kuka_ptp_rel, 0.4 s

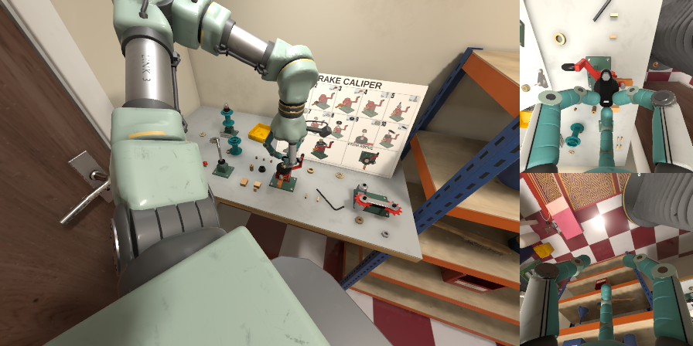R joints 111 74 -75 124 -127 151 99, 328 -359 236, 0 0 -100, 26 96 0, 55, tips 0 -35 147, 30 18 147, -31 18 147. L joints -25 123 19 123 -92 79 -95, 375 373 126, 0 0 -100, -41 -91 0, 19, tips 0 18 132, 16 -9 132, -14 -8 132. Torso joints 318. Base. Head 55 46. Camera 78 74 504, 39 57 -72, 82 -57 0

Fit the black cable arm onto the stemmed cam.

R: PTP_REL {A1 -0.02, A2 0.03, A3 -0.04, A4 -0.06, A5 -0.03, A6 -0.04, A7 -0.07}
R: GRIP(54.8)
L: PTP_REL {A1 -3.43, A2 4.60, A3 0.86, A4 -0.45, A5 -0.10, A6 0.53, A7 2.45}
L: GRIP(3.9)
L: SET_middle({middle_x 1.1, middle_y 0.4, middle_z -1.0})
